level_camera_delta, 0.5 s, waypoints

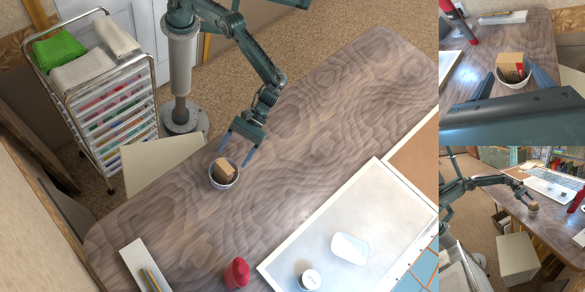R 139 981 465, -47 50 -73, -84 0 54, 78. Camera 2032, 9 89 45, 100 -10 0

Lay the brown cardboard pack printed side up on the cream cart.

R483518474500500500492
